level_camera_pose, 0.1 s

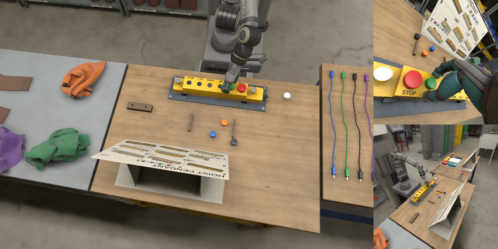R 117 960 562, 1 100 1, -64 1 -76, 43, tips 13 11 104, 20 67 105, 6 67 105. Base. Camera 1035, -6 92 38, 100 7 0
R529740391501600501436501424043t500500500i500500500m500500500 B500500500

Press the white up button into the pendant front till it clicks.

R529739390501600501436501424046t500499500i500501500m500501500
